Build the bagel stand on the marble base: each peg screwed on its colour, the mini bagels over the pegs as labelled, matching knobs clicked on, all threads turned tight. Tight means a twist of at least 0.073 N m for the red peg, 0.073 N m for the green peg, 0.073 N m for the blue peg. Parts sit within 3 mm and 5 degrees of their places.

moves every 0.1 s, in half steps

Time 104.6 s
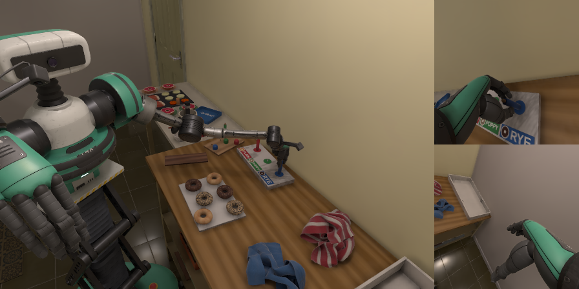C534 R442575317501600500584499446096t515488623i521606624m504606625r487607622l472604602e339550333 L575687494501600499453500412019t515470625i524436626m506437625r490460562l478460556e478639489

Lr500500502l500500502
L498500501501496502500
Lr500500503l501501503
hold
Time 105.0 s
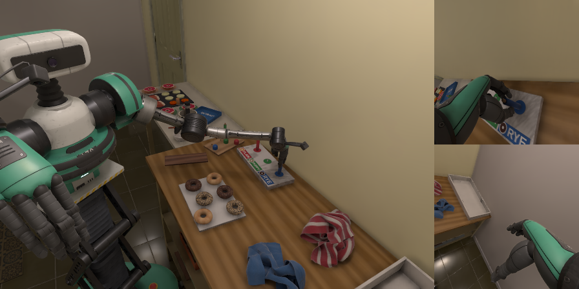C534 R442575317501600500584499446096t515488623i521606624m504606625r487607622l472604602e339550333 L575686494500600500461500408019t515470625i524436626m506436625r490460564l478460558e480636486

Lt500496500i500504500m500503500
Lt500494500i500506500m500505500
L497500499500502500500t500494500i500506500
Lt500497500i500503500
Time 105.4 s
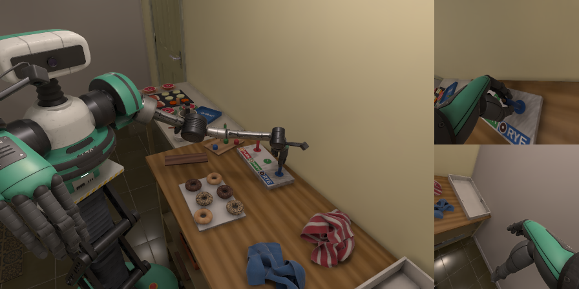C534 R442575317501600500584499446096t515488623i521606624m504606625r487607622l472604602e339550333 L574687494500600500461500408011t515466625i524440626m506440626r490460566l479461560e479636486

L498500501500508500500t501494498i499504499m500502499r500500499l500500499
L500500500501532502500t501488495i498507497m500505497r500500497l500500497
L500500500501558502500t501488495l501500497
L500498500500584500500r500500497
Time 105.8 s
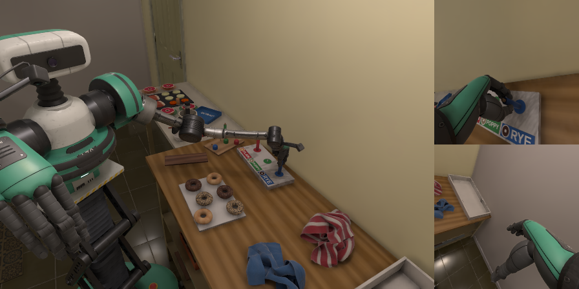C534 R442575317501600500584499446096t515488623i521606624m504606625r487607622l472604602e339550333 L574687494499600500442500419008t515464624i524440626m506441625r491460564l479461557e476641492

L500498500500602500500t501488496i499507497r500500497l501499498
L500498500500612500500l500500498e459502587
L502498499500612500500t502486495i499508497m500505498r500500497l500500498
L502498499498604501500t502484494i498509497m500506497r499500497l500500498
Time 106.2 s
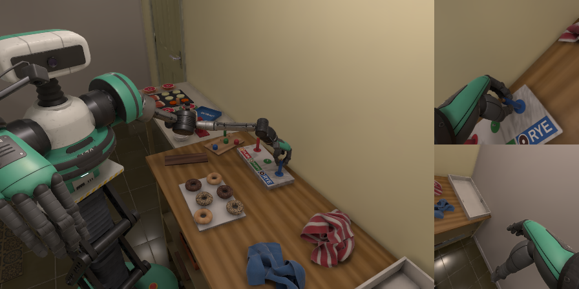C534 R442575318501600500584499446096t515488623i521606624m504606625r487607622l472604602e339550333 L574687494499600501402500483008t515464624i524441625m506441624r491460561l479461555e467642509

L501498497498598501500t502483494m500507497l500499498
L502498499500596500500t502482494i498509497r500499497l500499498
L502500499501594502500r500499498l500499498
L501500497501576502500
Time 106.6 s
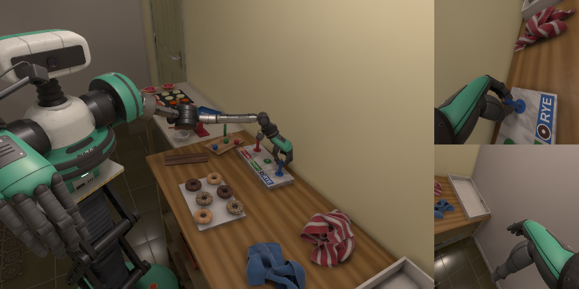C534 R442575317501600500584499446096t515488623i521606624m504606625r487607622l472604602e339550333 L574687494500600501413499550007t515464624i524442625m506442624r490459557l479459552e471636509

L501500496498542501500
Lt502481493r500499499l500499499
hold
hold
